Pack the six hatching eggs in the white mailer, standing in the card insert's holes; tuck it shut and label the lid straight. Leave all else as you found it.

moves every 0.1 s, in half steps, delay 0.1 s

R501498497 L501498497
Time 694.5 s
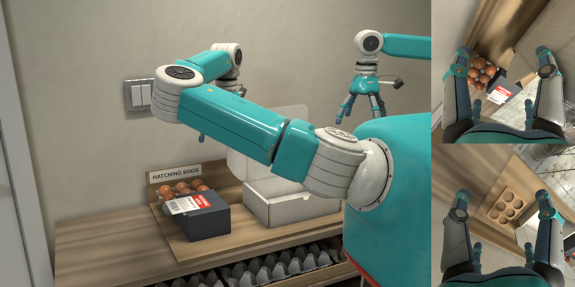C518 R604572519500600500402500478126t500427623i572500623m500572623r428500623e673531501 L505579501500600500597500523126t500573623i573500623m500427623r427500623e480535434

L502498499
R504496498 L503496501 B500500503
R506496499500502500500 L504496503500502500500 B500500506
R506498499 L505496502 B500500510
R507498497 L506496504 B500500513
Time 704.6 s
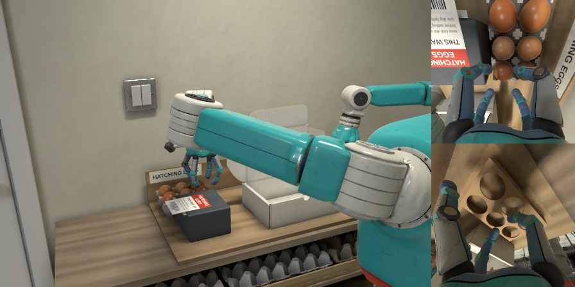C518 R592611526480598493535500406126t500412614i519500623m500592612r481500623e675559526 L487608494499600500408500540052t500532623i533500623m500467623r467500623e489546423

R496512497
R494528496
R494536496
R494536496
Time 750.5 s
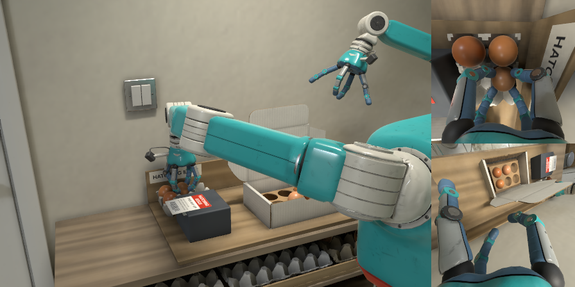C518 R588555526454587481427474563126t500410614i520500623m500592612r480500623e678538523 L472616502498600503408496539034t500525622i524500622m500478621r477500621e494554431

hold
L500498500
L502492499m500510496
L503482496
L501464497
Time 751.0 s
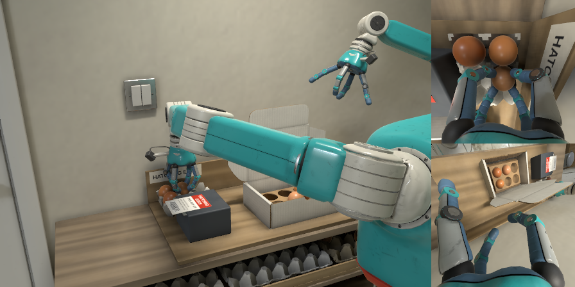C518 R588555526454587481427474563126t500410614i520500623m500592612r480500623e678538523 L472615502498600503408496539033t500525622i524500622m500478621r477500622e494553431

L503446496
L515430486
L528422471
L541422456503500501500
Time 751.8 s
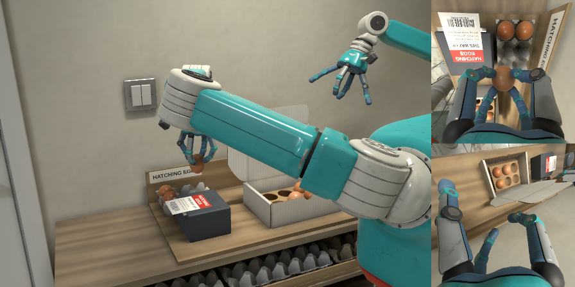C518 R588555526454587481427474563126t500410614i520500623m500592612r480500623e678538523 L487589489496600506408494539033t500525622i524500622m500478621r477500622e488535415

L588466456502500499500
L595480472503500501500
L599496490
L601512507502500499500
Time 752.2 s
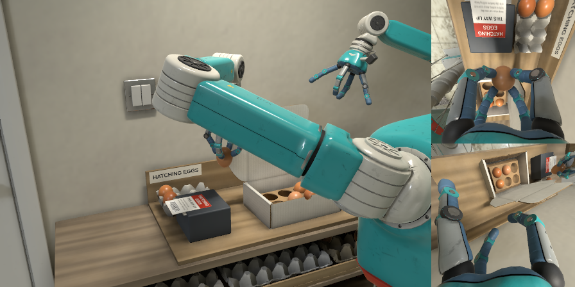C518 R588555526454587481427474563126t500410614i520500623m500592612r480500623e678538523 L503583481496600508408493538033t500525622i524500622m500478621r477500622e487528407

L597522518i487501495r512501496
L593528529i487501495r512501496
L590534537i487501495r512501495
L586538541503500501500i487502495r512502495e546508569
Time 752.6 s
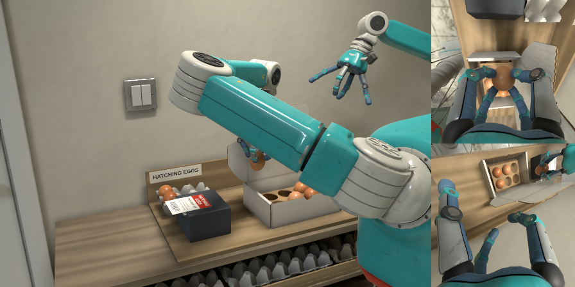C518 R588555526454587481427474563126t500410614i520500623m500592612r480500623e678538523 L525588485496600509408493538033t500525622i524500622m500478621r477500622e492528418

L580540542i487502495r512502495e550510567
L569542538i487502495r512502495
L556544533i487502495r512502495
L532538520i487502495r512502495
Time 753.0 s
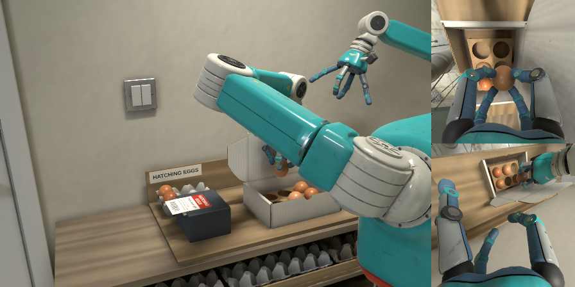C518 R588555526454587481427474563126t500410614i520500623m500592612r480500623e678538523 L542597495495599510408492538033t500525622i524500622m500478621r478500622e503531433

L512528506i487502495r512502495
L502514499i487502495r512502495
L501504497i487502495r512502495
Li487502495r512502495
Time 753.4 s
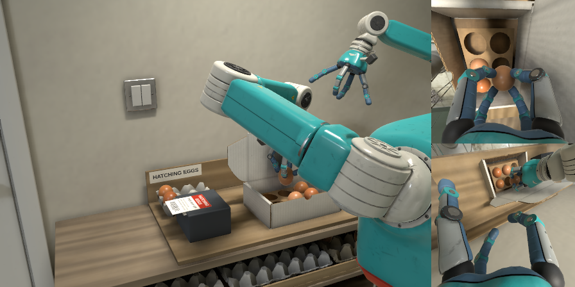C518 R588555526454587481427474563126t500410614i520500623m500592612r480500623e678538523 L546605498496599510408492538033t500525622i524500622m500478621r478500622e506535437

L501498497i487502495r512502495
Li487502495m501511496r512502495
Li487502495m501511496r512502495
L501498497i487502495m501511496r512502495
L501510497i487502495r512502495
L499524498i487502495r512502495
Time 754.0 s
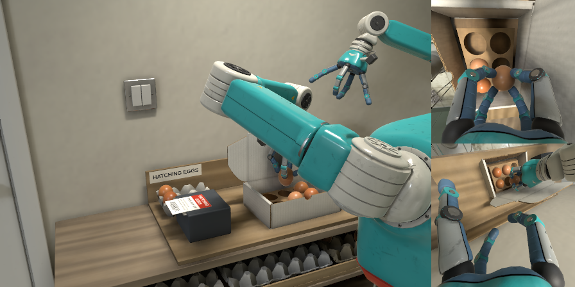C518 R588555526454587481427474563126t500410614i520500623m500592612r480500623e678538523 L546605498496599510408492538033t500525622i524500622m500479621r478500622e506535437

L499532498502500499500i487503495r512503495
L501532497i487503495r512503495
L501528497i487503495m501511495r512503495
L502524499i487503495m501511495r512503495
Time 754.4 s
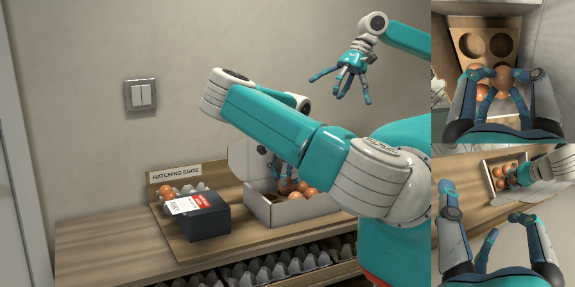C518 R588555526454587481427474563126t500410614i520500623m500592612r480500623e678538523 L546612498496599511408492538033t500525622i524500622m500479621r478500622e505539438

L502522499i487503495m501511495r512503495
L500518500i487503495r512503495
L499508498i487503495m501511496r512503495
L501500497i487503495m501511496r512503495
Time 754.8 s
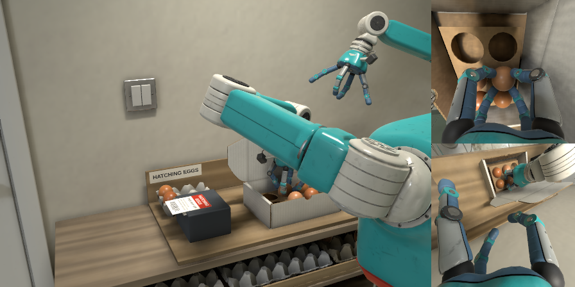C518 R588555526454587481427474563126t500410614i520500623m500592612r480500623e678538523 L546617498496599511408492538033t500525622i524500622m500479621r478500622e505542439

Li487503495m501511496r512503495
Li487503495m501511495r512503495
Li487503495m501511495r512503495
Lt500495498i492502497m501507497r507502497
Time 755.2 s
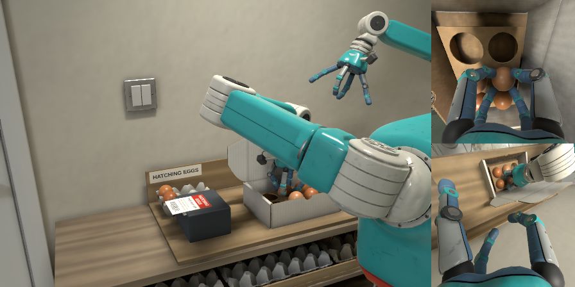C518 R588555526454587481427474563126t500410614i520500623m500592612r480500623e678538523 L546618498496599511408492538033t500525622i524500622m500479621r478500622e505542439

Lt500499500i499500500m500501500r501500500
Lt500501500i501500500m500499500r499500500
Lt500502500i502500500m500498500r498500500
Lt500504500i503500500m500497500r497500500
Lt500505500i505500500m500493500r494500500
Li506500500m500492501r493500500
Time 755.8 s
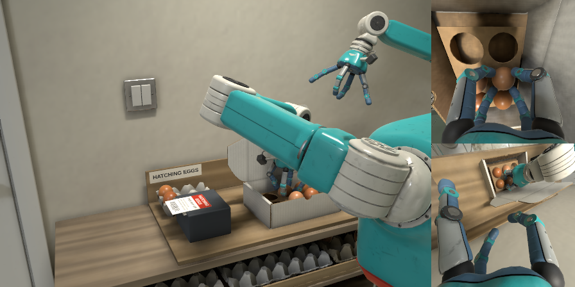C518 R588555526454587481427474563126t500410614i520500623m500592612r480500623e678538523 L546618498496599511408492538038t500528623i526500622m500476622r475500622e505542439

Lt500503500
Li503500501m500496501r496500501
hold
L501490497
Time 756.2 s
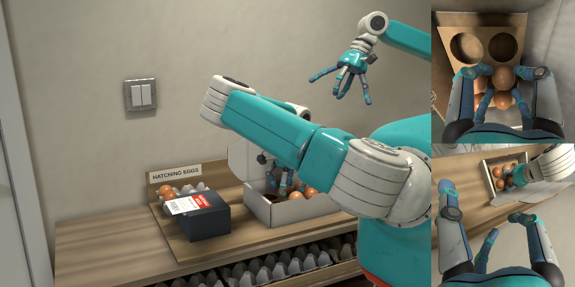C518 R588555526454587481427474563126t500410614i520500623m500592612r480500623e678538523 L546618498496599511408492538050t500532623i532500623m500469623r468500623e505542439

L502472495m500499500
L495454489
L476444474
L453448458498500501500
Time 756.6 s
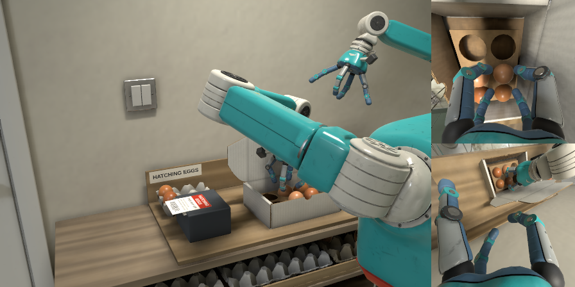C518 R588555526454587481427474563126t500410614i520500623m500592612r480500623e678538523 L546613497496599511408492538051t500532623i532500623m500468623r467500623e504539437

L432460446497500499500
L416470440497500499500
L407476440497500499500e447486417
L408480446497500499500e455490419
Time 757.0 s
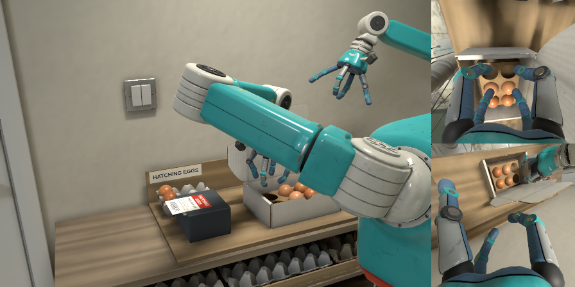C518 R588555526454587481427474563126t500410614i520500623m500592612r480500623e678538523 L529603484496599509408493538051t500532623i532500623m500468623r467500623e493534423

L403482455497500499500e462498425
L399486464496500500500
L393490475496500500500
L392494492497500499500
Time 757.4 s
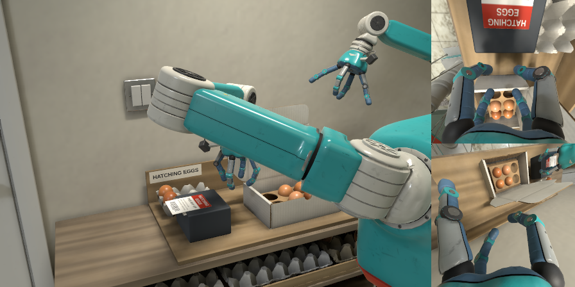C518 R588555526454587481427474563126t500410614i520500623m500592612r480500623e678538523 L507600475497600507408495538051t500532623i532500623m500468623r467500623e485533406

L393500507496500497500
L397504520495500498500
L398510533496500500500
L404514541496500500500
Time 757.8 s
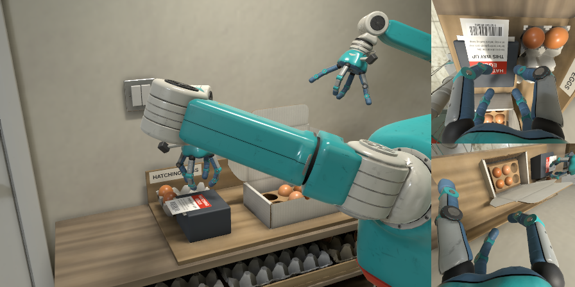C518 R588555526454587481427474563126t500410614i520500623m500592612r480500623e678538523 L483601477499600504408498538051t500532623i532500623m500468623r467500623e482537403

L415516545496500500500
L434520538497500499500
L462524522
L485522510
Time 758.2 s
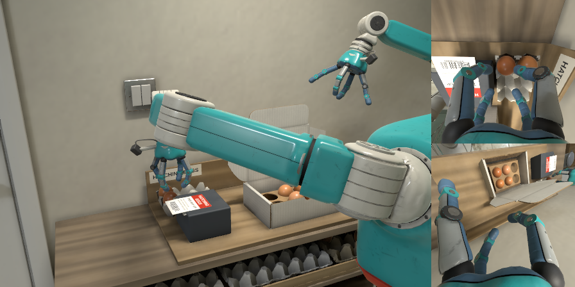C518 R588555526454587481427474563126t500410614i520500623m500592612r480500623e678538523 L466606486501600501408500538051t500532623i532500623m500468623r467500623e485544415

L496512502
L499500498500500500500
hold
hold
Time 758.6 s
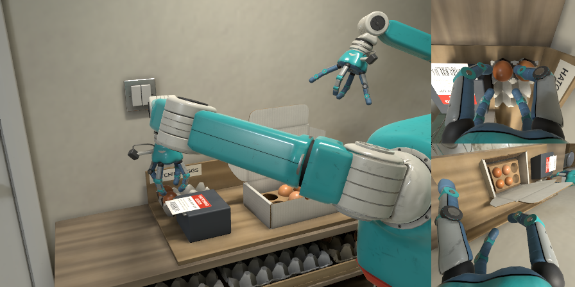C518 R588555526454587481427474563126t500410614i520500623m500592612r480500623e678538523 L465609486501600501408500538051t500532623i532500623m500468623r467500623e486547417

L502508499499500503500
L502520499
L502524499
L502524499
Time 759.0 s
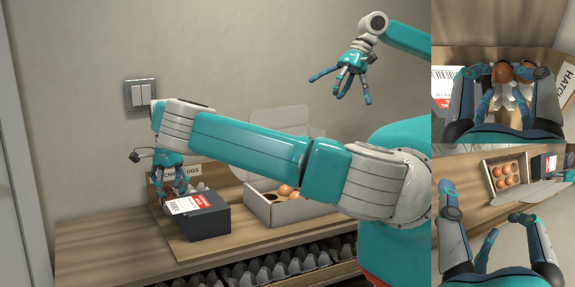C518 R588555526454587481427474563126t500410614i520500623m500592612r480500623e678538523 L465611486500600500408500538051t500532623i532500623m500468623r467500623e486548418

L502520499
L503518496
L500510496m500498501
hold
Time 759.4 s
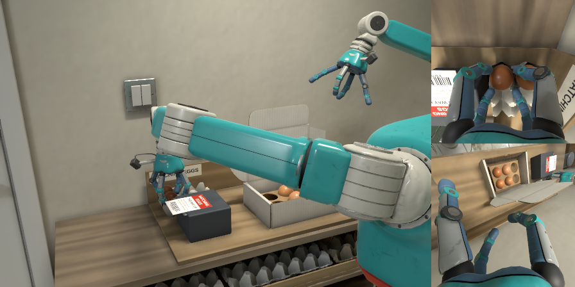C518 R588555526454587481427474563126t500410614i520500623m500592612r480500623e678538523 L466616487500600500408500538050t500532623i532500623m500469623r468500623e486550418

Lm500497501
hold
Lt500497500i495500499m500504500r503500500
Lt500489501i489500500m500511500r510500501
Lt500497499i494500498m500506498r505500499
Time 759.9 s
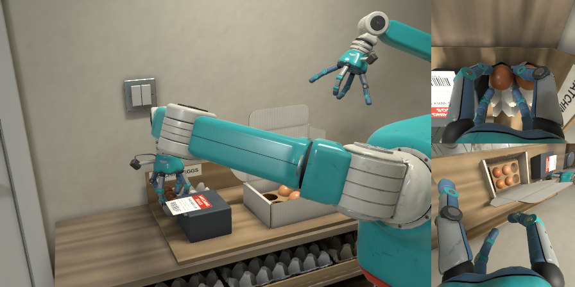C518 R588555526454587481427474563126t500410614i520500623m500592612r480500623e678538523 L466616487500600501408500538049t500531623i530500623m500469623r468500623e486550418

Lt500495498i490500496m500510496r511500497
Lt500494496i485500493m500513494r515500494
hold
Lt500492497i485500495m500513495r511500496
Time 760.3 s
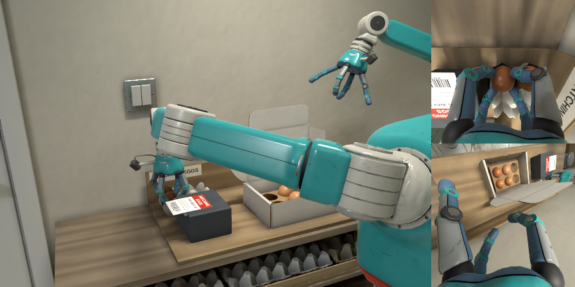C518 R588555526454587481427474563126t500410614i520500623m500592612r480500623e678538523 L465616486500600500408500538035t500525621i525500621m500477621r477500621e485550418

Lt500492498m500512496
L501498497
L502490499
L503480501
L501458502m500513495r511500496
L506438499
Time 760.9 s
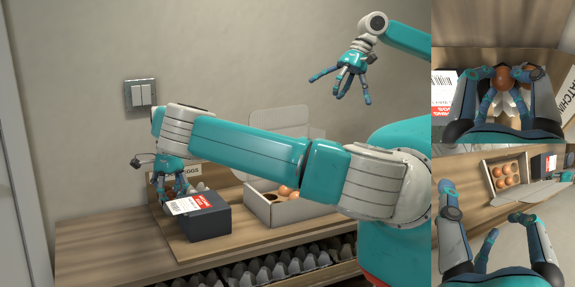C518 R588555526454587481427474563126t500410614i520500623m500592612r480500623e678538523 L466615487500600500408500539034t500524622i524500622m500477621r477500621e486550418

L528424493e503452488
L556420487
L576426477
L588440471
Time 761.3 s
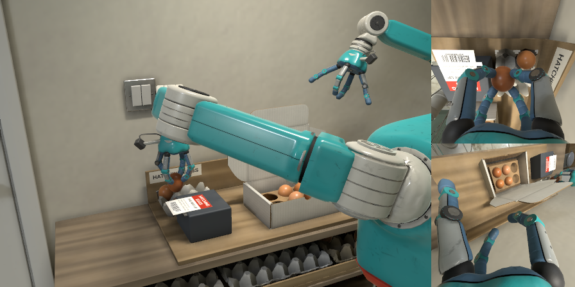C518 R588555526454587481427474563126t500410614i520500623m500592612r480500623e678538523 L472600486499600500408499538034t500524622i524500622m500477621r477500621e486540415

L597456467
L602470467
L605486470
L608500475498500501500
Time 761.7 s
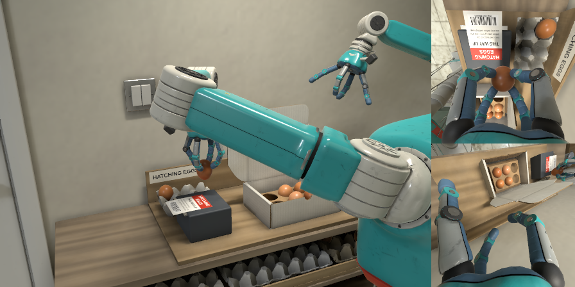C518 R588555526454587481427474563126t500410614i520500623m500592612r480500623e678538523 L492591480499600500408499538034t500524622i524500622m500477621r477500621e486532408

L609512486
L607518498
L607524507
L604526513
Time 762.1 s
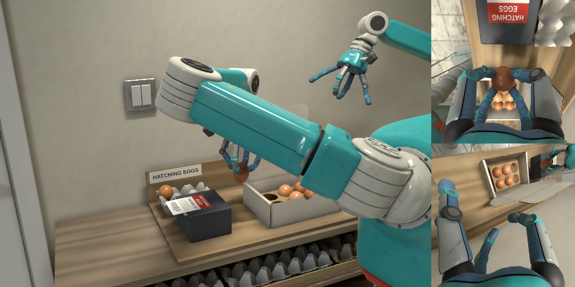C518 R588555526454587481427474563126t500410614i520500623m500592612r480500623e678538523 L516593477499600500408499538034t500524622i524500622m500477621r477500621e488530412

L594532517e536500558
L577536519
L550534512
L519530502
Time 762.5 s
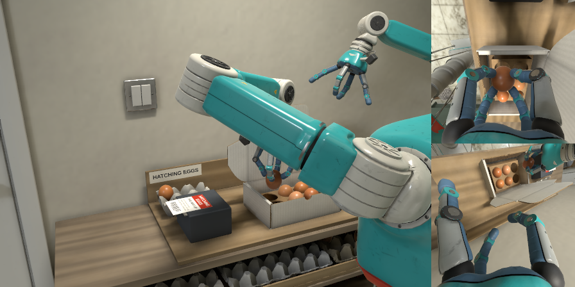C518 R588555526454587481427474563126t500410614i520500623m500592612r480500623e678538523 L537600481499600500408499538034t500524622i524500622m500477621r477500621e496530425

L504518498
hold
L502498499
hold
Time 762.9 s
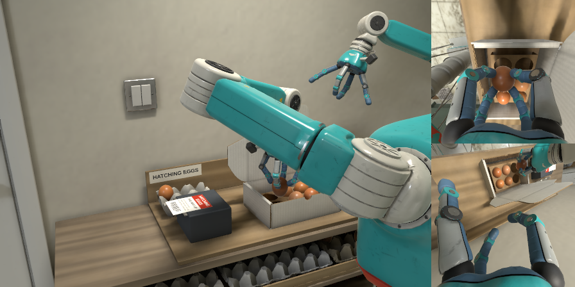C518 R588555526454587481427474563126t500410614i520500623m500592612r480500623e678538523 L539605481499600500408499538034t500524622i524500622m500477621r477500621e497532427

L499498498
hold
hold
hold
L499510498502500499500t500492497m501512495r510500497
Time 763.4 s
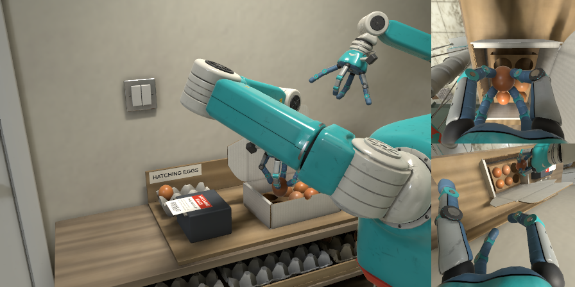C518 R588555526454587481427474563126t500410614i520500623m500592612r480500623e678538523 L539605482499600500408500538034t500524622i524500622m500477621r477500621e497532427

L499526498m501512495
L499532498m501512495r510500496
L501530497m501513495
L501528497m501513495
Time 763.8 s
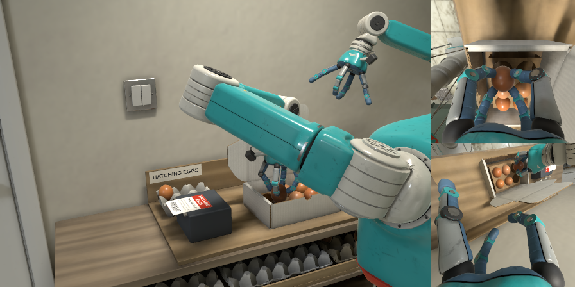C518 R588555526454587481427474563126t500410614i520500623m500592612r480500623e678538523 L539611482500600500408500538034t500524622i524500622m500477621r477500622e496535428

L501524497m501512495
L500522500m501513495
L502518499m502513495
L501508497m502513495
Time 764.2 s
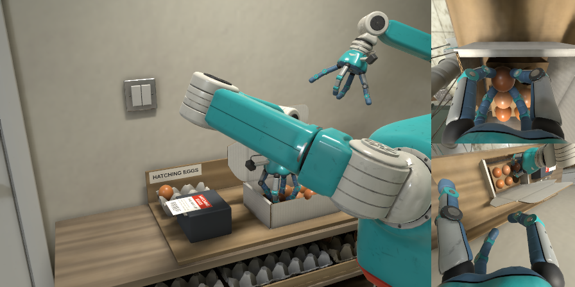C518 R588555526454587481427474563126t500410614i520500623m500592612r480500623e678538523 L539617481500600500408500538034t500524622i524500622m500477622r477500622e496538429

Lm502513495
L499498498m502513495
Lt500496498i491500497m502508497r505500498
Lm502508497
Lt500495498i490500497m502509497r507500498
Lt500494498i488500496m502510496r509500497
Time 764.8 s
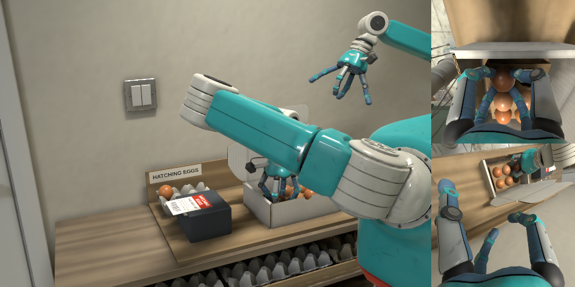C518 R588555526454587481427474563126t500410614i520500623m500592612r480500623e678538523 L539618481500600500408500538034t500525622i525500622m500477622r477500622e496539429

L499498498t500492497i486500495m502512495r510500496
Li485500494m502513494r511500495
Lm502513494
Lm502513494r511500496
